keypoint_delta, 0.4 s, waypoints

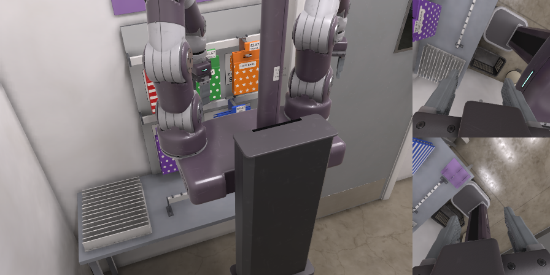R 385 568 1075, 0 100 0, 98 0 -21, 70. L -58 553 942, 0 100 0, 54 0 -84, 70. Base. Camera 1184, -4 61 79, 100 6 0

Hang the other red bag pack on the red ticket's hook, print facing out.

R500501503 L499500502500501501500501501 B500500500
